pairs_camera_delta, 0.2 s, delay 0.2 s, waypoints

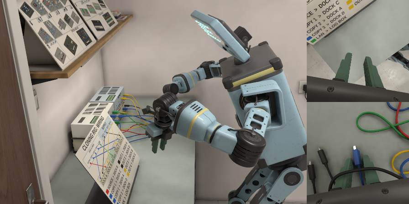R 84 135 2027, -7 99 -14, -97 -4 23, 22. L 19 176 1377, -12 81 58, 82 -25 51, 26. Base. Camera 900, -5 -93 -37

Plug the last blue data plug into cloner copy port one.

R: position x=+1 y=-32 z=+5 rotation rx=+0.1 ry=+0.1 rz=+0.1 grip=+4 | L: position x=+3 y=-8 z=+44 grip=-3 | base forward=+0 left=+0 turn_left=+0.0
